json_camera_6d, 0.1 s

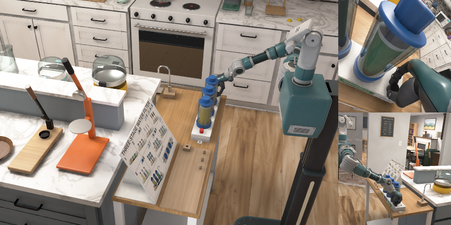R 278 -115 2256, -2 80 60, -95 -21 25, 15, tips 15 27 124, 23 54 123, 10 60 123, -10 42 56, -22 42 51. Base. Camera 2185, 2 -80 -60
{"arm": {"position": [0.278, -0.115, 2.256], "rotation": [-0.324, 0.564, -0.759, -0.946, -0.212, 0.246], "gripper": 0.015, "thumb": [0.015, 0.027, 0.124], "index": [0.023, 0.054, 0.123], "middle": [0.010, 0.060, 0.123], "ring": [-0.010, 0.042, 0.056], "little": [-0.022, 0.042, 0.051]}, "base": [0.000, 0.000, 0.000]}

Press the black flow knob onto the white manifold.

{"arm": {"position": [0.280, -0.113, 2.259], "rotation": [-0.323, 0.564, -0.760, -0.946, -0.206, 0.250], "gripper": 0.001, "thumb": [0.020, 0.068, 0.104], "index": [0.021, 0.040, 0.116], "middle": [0.005, 0.043, 0.115], "ring": [-0.010, 0.043, 0.056], "little": [-0.021, 0.041, 0.051]}, "base": [0.000, 0.000, 0.001]}
